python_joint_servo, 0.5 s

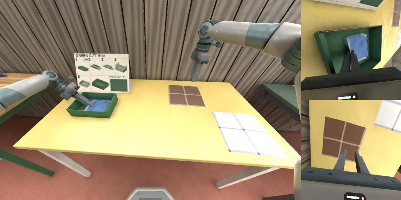R joints 113 33 -109 72 -70 90 -53, 716 -275 183, 1 0 -100, -100 1 -1, 31. L joints 81 60 -85 70 127 -83 1, 635 409 23, -5 -64 -77, -5 -77 64, 4. Torso joints 555. Base. Head 0 41. Camera 140 1 507, 75 0 -66, 0 -100 0
right.servo_j([1.981, 0.582, -1.905, 1.261, -1.219, 1.571, -0.933])
right.gripper.move(0.031)
left.servo_j([1.409, 1.053, -1.485, 1.217, 2.212, -1.454, 0.017])
left.gripper.move(0.004)
torso.move(0.555)
base.move(0.000, 0.000, 0.000)
head.move(-0.002, 0.722)

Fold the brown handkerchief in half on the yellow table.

left.servo_j([1.440, 1.056, -1.479, 1.199, 2.214, -1.496, 0.024])
left.gripper.move(0.022)
head.move(-0.005, 0.722)
